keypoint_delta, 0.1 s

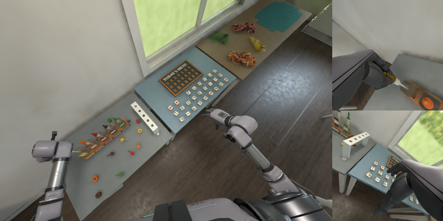R 285 697 197, 0 100 0, -60 0 80, 96, tips 15 -12 123, 26 105 124, 5 106 125, -16 106 122, -40 102 103. L -656 729 18, -2 100 1, 98 2 20, 4, tips 15 -36 124, 21 -55 126, 5 -54 125, -12 -43 56, -28 -40 50. Base. Camera 1789, 0 93 36, 100 0 0

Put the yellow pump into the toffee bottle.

R500500500500500500500500500t500500500i500500500r500500500 L501540500494499499503499501t503485495i499512495m500503498r500500500l500500500 B500500500
